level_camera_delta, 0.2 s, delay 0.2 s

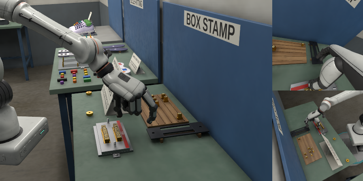R -26 481 1022, 5 99 15, 94 0 -35, 101, tips 21 7 177, 34 129 178, 9 129 178, -14 56 93, -30 55 84. Base. Camera 563, -1 35 94, 100 4 0

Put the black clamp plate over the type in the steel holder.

R541500497497529501499t500498500i500498500m500498500r500501501l500500500 B500500500
